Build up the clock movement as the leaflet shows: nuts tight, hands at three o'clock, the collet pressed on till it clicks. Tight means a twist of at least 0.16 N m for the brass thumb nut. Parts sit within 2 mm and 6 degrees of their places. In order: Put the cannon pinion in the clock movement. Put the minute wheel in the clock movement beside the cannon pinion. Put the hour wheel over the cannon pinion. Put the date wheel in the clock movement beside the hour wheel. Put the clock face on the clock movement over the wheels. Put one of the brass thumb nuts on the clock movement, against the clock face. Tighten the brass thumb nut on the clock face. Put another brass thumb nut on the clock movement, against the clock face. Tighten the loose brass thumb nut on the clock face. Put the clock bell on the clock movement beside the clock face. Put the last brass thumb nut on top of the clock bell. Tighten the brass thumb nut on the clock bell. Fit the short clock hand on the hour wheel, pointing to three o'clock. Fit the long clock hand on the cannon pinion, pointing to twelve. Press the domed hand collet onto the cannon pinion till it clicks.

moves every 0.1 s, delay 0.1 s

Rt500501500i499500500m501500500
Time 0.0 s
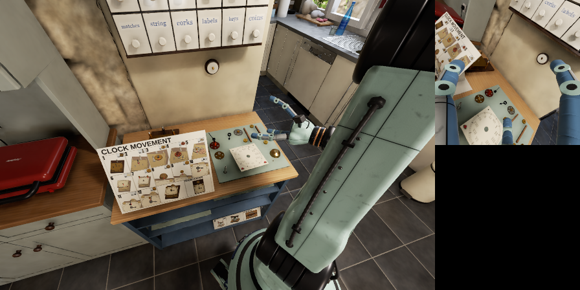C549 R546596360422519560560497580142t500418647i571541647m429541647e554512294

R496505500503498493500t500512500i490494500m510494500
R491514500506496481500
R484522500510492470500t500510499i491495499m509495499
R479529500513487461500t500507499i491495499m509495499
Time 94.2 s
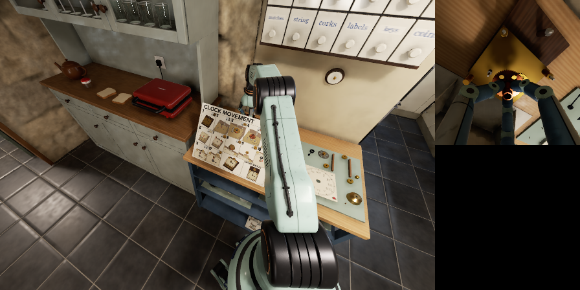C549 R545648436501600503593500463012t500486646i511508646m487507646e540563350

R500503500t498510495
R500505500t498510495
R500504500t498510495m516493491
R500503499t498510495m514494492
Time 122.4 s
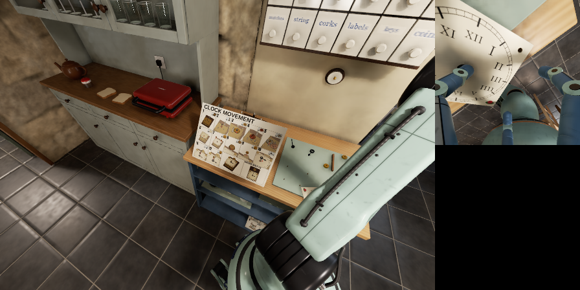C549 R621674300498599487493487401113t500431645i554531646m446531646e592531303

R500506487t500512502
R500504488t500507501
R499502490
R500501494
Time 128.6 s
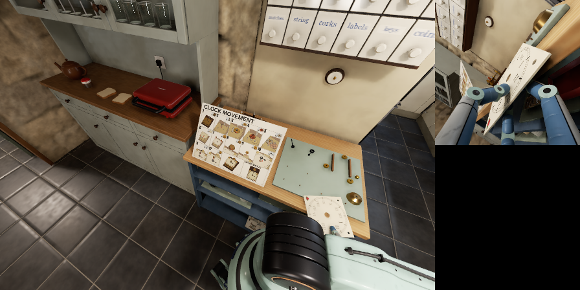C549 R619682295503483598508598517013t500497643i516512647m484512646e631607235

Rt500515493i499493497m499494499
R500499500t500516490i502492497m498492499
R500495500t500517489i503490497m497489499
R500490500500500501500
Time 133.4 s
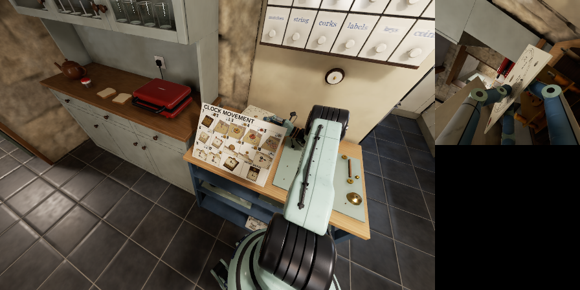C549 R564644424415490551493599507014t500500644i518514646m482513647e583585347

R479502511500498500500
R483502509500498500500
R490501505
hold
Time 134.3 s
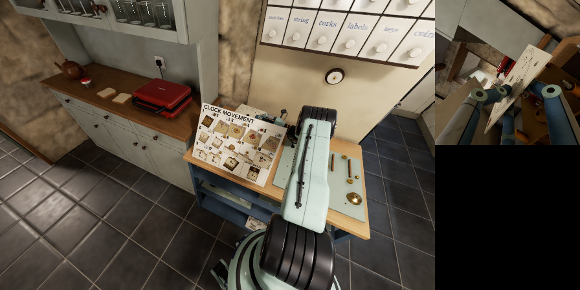C549 R557646428413490549492599507014t500500644i518514646m482513647e579588349

R500515499
R500515500
R500513500
R500509500
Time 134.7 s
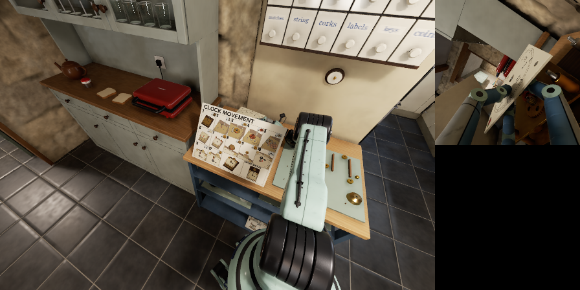C549 R557652428414488549490599508014t500500644i518514646m482513647e580595350

hold
hold
hold
R499501499
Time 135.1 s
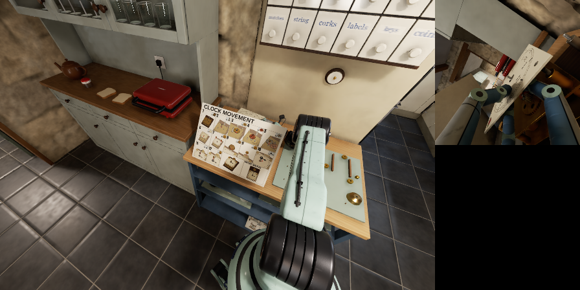C549 R557653428414488549490599508014t500500644i518514646m482513647e580596350

R499503499501499500500
R499503500
R500503500
R500503500
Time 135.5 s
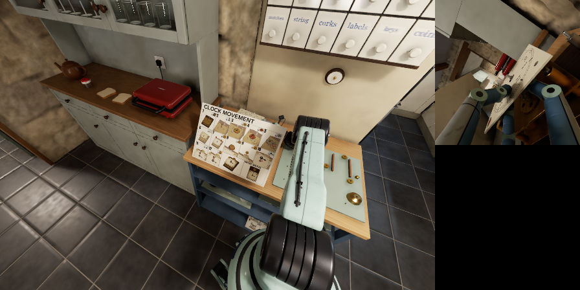C549 R557655428413488548490599508014t500500644i518514646m482513647e580597350

R500502500
R500501500
hold
hold
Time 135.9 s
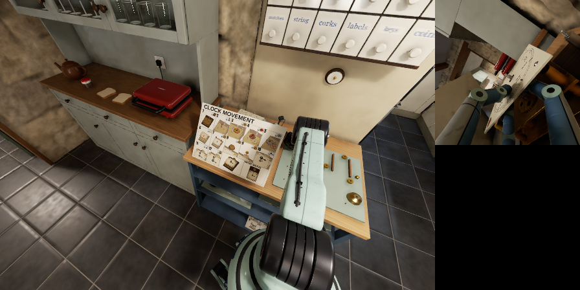C549 R557656428413488548490599508014t500500644i518514646m482513647e580598350

hold
R500501500499501499500
R500502500498501498500
R500501500498500498500
R500500500
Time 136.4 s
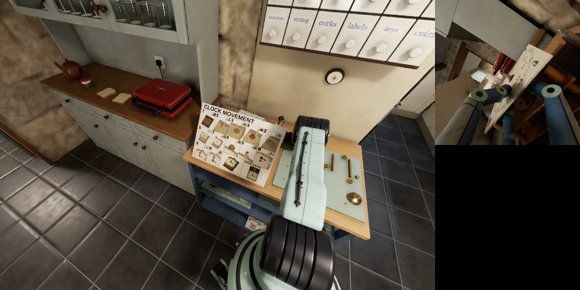C549 R557656428413490549492600506014t500500644i518514646m482513647e580596350

hold
hold
R500501500
R500503500500500499500
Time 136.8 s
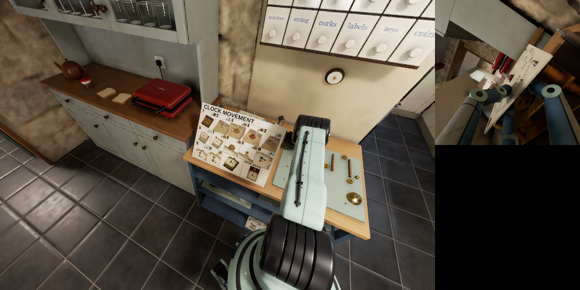C549 R557657428413491549493600506014t500500644i518514646m482513647e580596350

R500503500
R500502500499500499500
R500502500
hold
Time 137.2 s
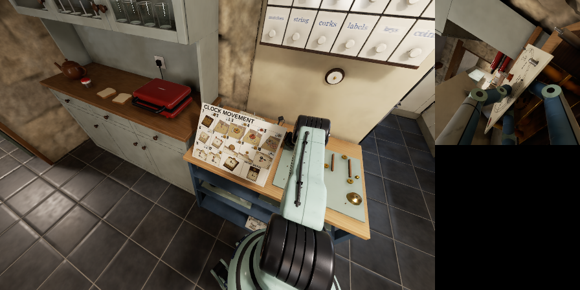C549 R557658428413493549495600504014t500500644i518514646m482513647e580596350

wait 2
Rt500508495i500498501m500498500
Rt500501500i499500500m501500500
Rt500498500i502501500m498501500
Rt500496500i504501500m496501500
Rt500483501i511504500m489503500
Rt500475501i516505500m486504499
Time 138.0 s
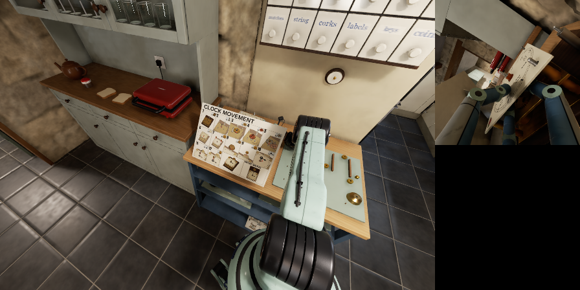C549 R557658428413493549495600505019t500496644i519515646m480515647e580596350

Rt500479502i517505500m490502499
Ri514505500
R502502499499500499500i510504500m497501500
R506503497498500497500
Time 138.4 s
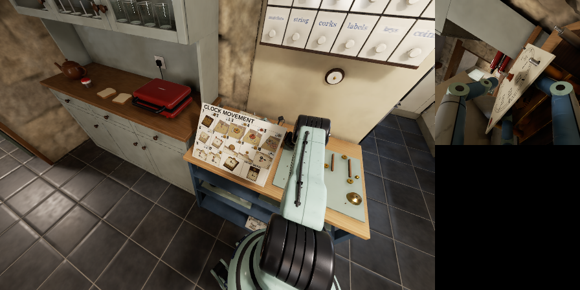C549 R557658428413494549495600504050t500473646i532517646m469517646e580596350

R512503494497500495500i508505500m499501500
R519501489496500494500
R523497486494500492500i503505501m501500500
R524492484492500488500i495499501m505498500
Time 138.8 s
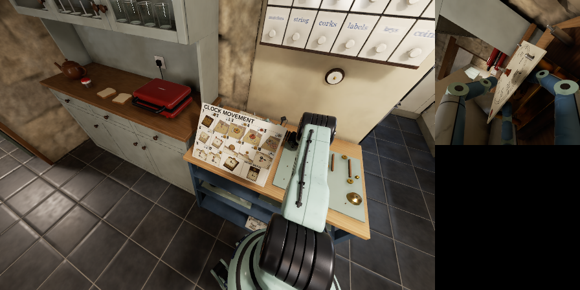C549 R563659424413503549503600499056t500473646i540521646m468518646e584589347

R527484483489499481500i489495501m508496501
R529476483486499473500i487493500m507497500
R534476483489497470500i489494500m504498500
R541484482497493470500i493496500
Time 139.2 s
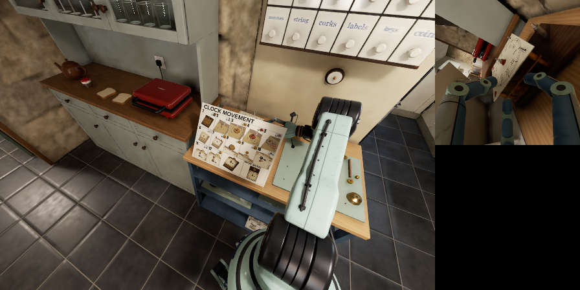C549 R575652417420538546534592483044t500473646i529517647m475515647e585565339

R546493484504490472500
R548497485508487473500
R548500485509485473500
R547500485509485471500
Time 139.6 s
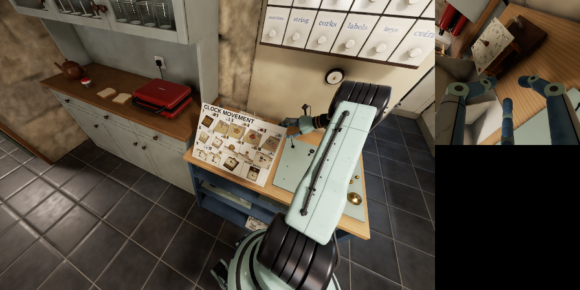C549 R596650409435566538571571498040t500473646i524514647m476514647e589557333

R546501485508485468500
R547502484508485464500
R547502484506484461500
R545502484504484460500
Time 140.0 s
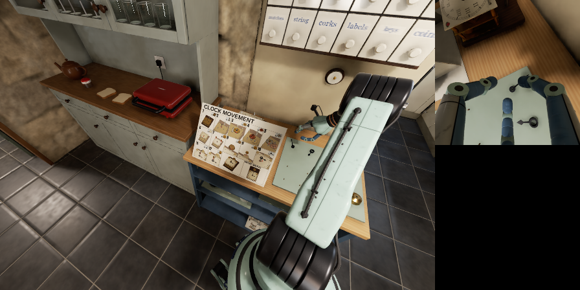C549 R618651402465586536593528523040t500473646i524514647m476514647e587548328

R546503484502483461500
R546505485499482464500
R548507485495481469500
R547508486491480475500
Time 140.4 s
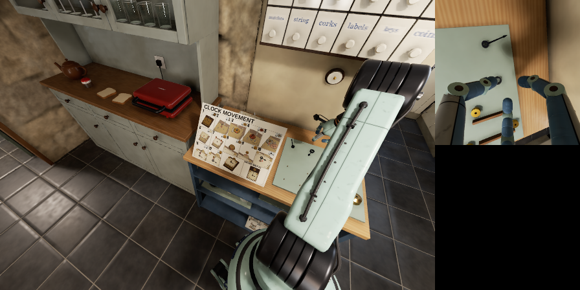C549 R639653395506594534585477548040t500473646i524514647m476514647e585544325

R547509487488479484500
R547512487486478493500
R547513487484479499500
R543513488485481504500
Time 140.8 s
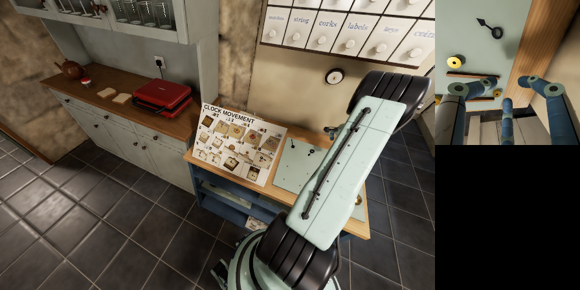C549 R661657388514597520559475577040t500473646i524514647m476514647e596556327

R538512490486482506500
R528515492490487505500
R518518495494492504500
R508512498497496502500
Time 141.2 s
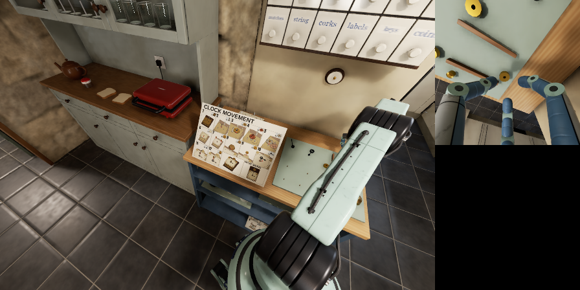C549 R675663384504600504540495591040t500473646i524514647m476514647e608582327

hold
hold
hold
hold
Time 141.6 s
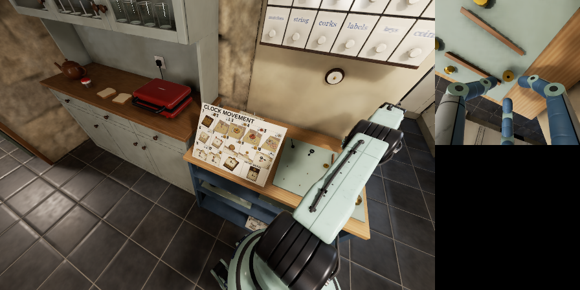C549 R676665383502600502538497592040t500473646i524514647m476514647e609585328

R498509502
R497517503
R498520502
R500518500
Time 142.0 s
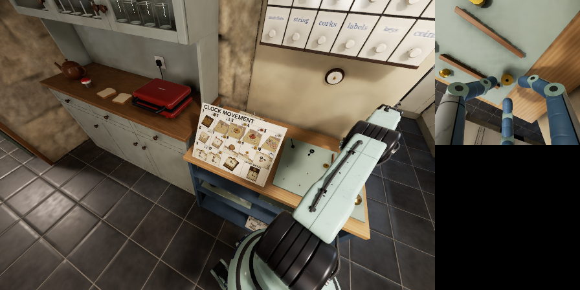C549 R675670384502600502538497592040t500473646i524514647m476514647e609588328

R501513500
R500509500
R500505500
hold
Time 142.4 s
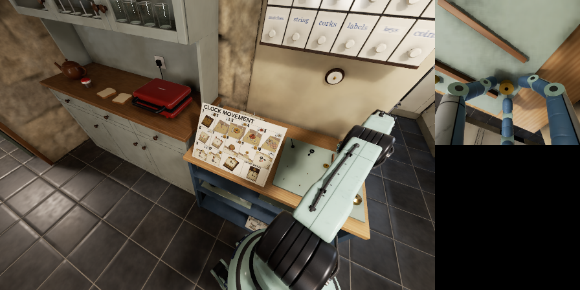C549 R675676384502600502538497592040t500473646i524514647m476514647e609591328

R500500500
hold
Rt500504500i495497500m504497500
hold
Rt500504500i495497500m504498500
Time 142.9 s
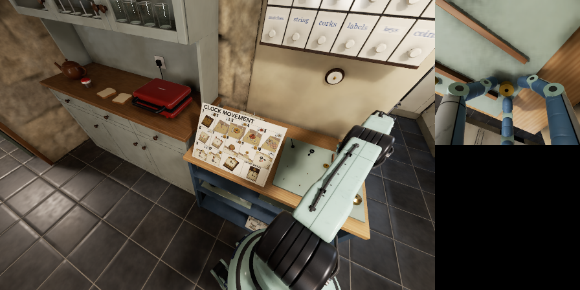C549 R675676384502600502538497592033t500475646i521512647m478512647e609591328

Rt500504500i495497500m504498500
Rt500504500i495497500m504498500
Rt500504500i495497500m504498500
Rt500504500i495497500m504497500
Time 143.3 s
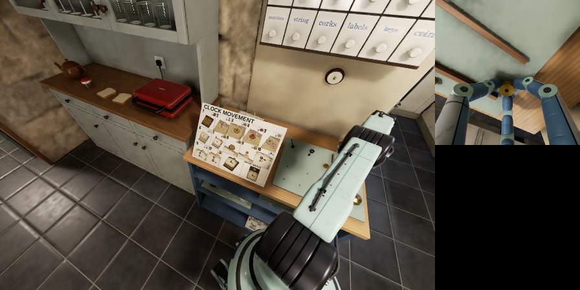C549 R675676384502600502538497592023t500480646i516509647m483510647e609591328

Rt500504500i495497500m504497500
Rt500501499i497498498m503499498
Rt500506497i491495495m508496495
R500500500t500510495i486492491m514493492
Rt500512495i485491491m515492492
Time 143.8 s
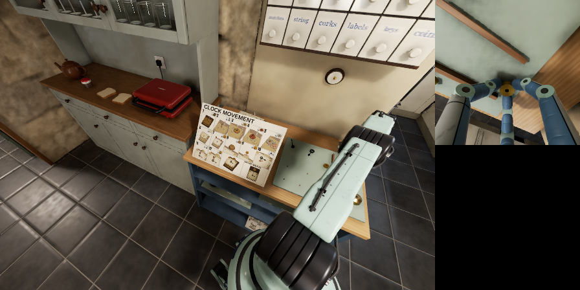C549 R675676384502600502538497592020t500481646i514508647m484509646e609591328

hold
hold
R501493500
R500485500
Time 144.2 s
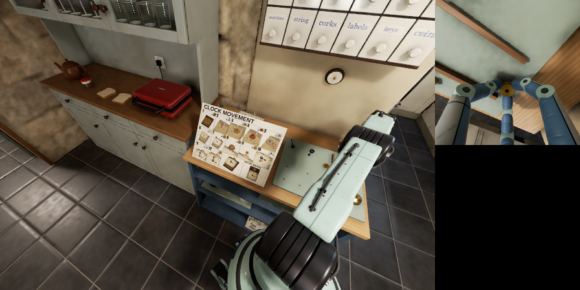C549 R675674384502600502538497592019t500482646i514508646m485509646e609590328

R500478500
R500477500
R500485500
hold
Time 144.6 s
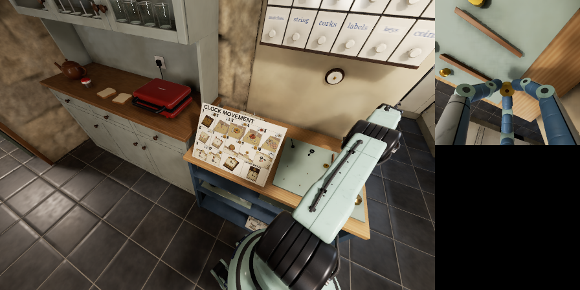C549 R675666384503600502538497592019t500482646i514508646m485509646e609585328

hold
R498486500501498499500
R495472500502496498500
R489468501503492496500
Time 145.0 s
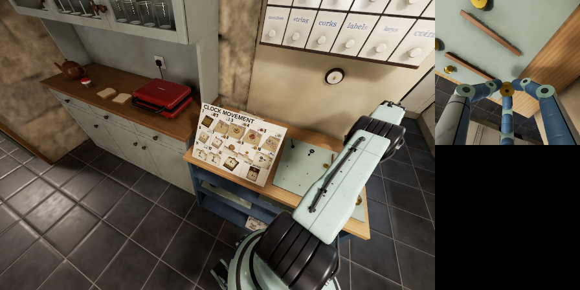C549 R674660384504600504536495593019t500482646i514508646m485509646e607577327

R483470502505487494500
R479476502506485493500
R479483501505485492500
R480487502504485492500
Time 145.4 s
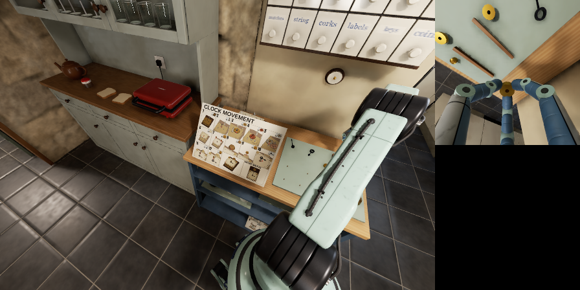C549 R667650385513598514514485598019t500482646i514508646m485509646e597555325

R480488503505485491500
R480489502505485491500t500511495m513493494
R480488501504485491500
R480489502503485490500
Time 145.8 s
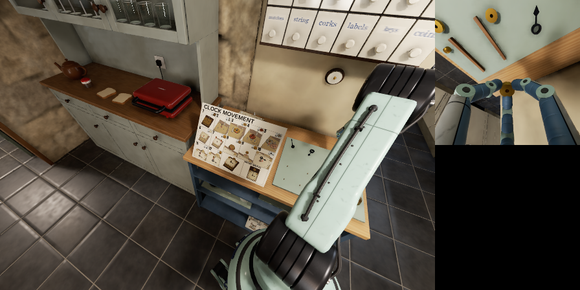C549 R658644387522594525488477597019t500482646i514508646m484509646e587542322

R482490502502487491500
R489493501501492495500
hold
R500500501500500500500
